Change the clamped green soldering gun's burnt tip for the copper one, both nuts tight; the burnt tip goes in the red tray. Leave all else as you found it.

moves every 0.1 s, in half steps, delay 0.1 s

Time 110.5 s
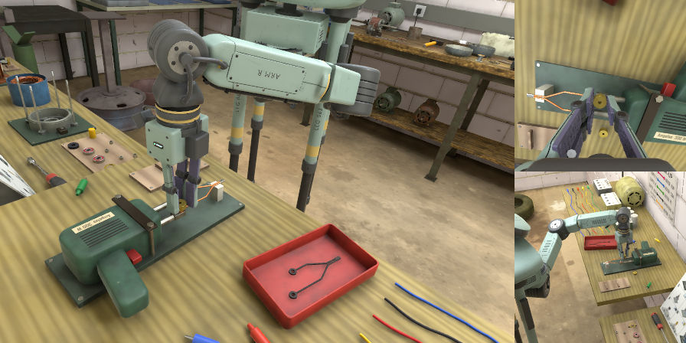C532 R481593370500600500431500427019e556554415

R502500500500618500500
R502500500500616500500
R502500500500618500500e500494502
R500500500500618500500
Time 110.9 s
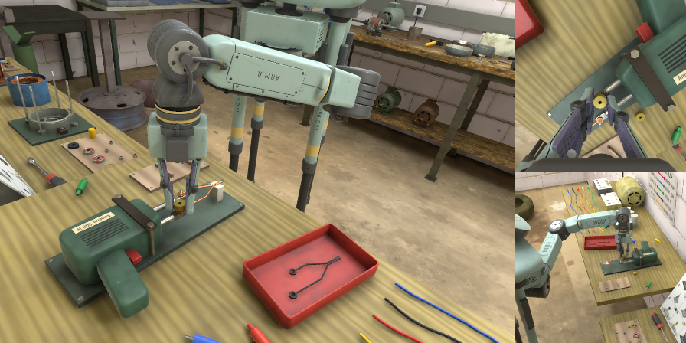C532 R481593370500600500400500509019e556553415

R500500500498614500500e500504498
R500500500498604500500
R500500500500584500500
R500500500500556500500
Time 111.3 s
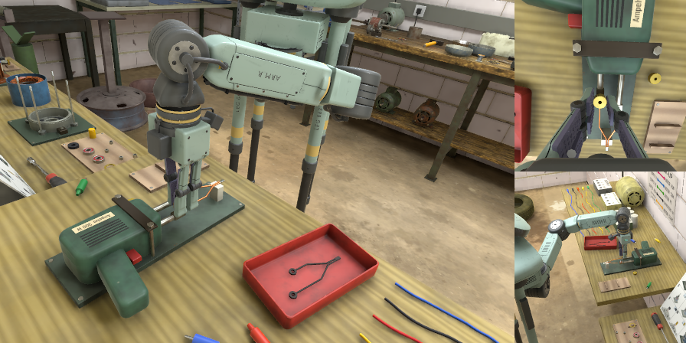C532 R481593370500600500434500575019e556555415

R500500500500526500510
R500500500500510500507
hold
hold
